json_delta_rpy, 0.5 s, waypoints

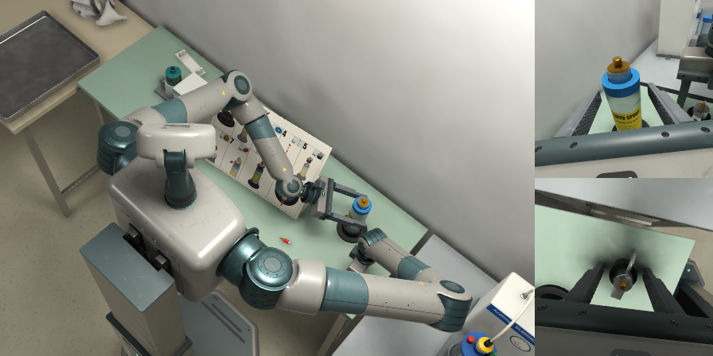R 456 -330 16, 0 0 -100, -100 -6 0, 74. L 590 -222 137, 53 -77 -34, -82 -57 0, 88. Base. Camera -309 -488 1761, 41 30 -86, 67 -74 7

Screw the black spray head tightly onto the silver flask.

{"right": {"position": {"x": 0.7, "y": -0.4, "z": -0.2}, "rotation": {"roll": -0.2, "pitch": 0.3, "yaw": -0.4}, "grip": 0.26}, "left": {"position": {"x": -0.5, "y": 0.7, "z": -0.5}, "rotation": {"roll": -0.5, "pitch": 0.5, "yaw": 0.3}, "grip": 0.35}, "base": {"forward": 0.0, "left": 0.4, "turn_left": 0.0}}
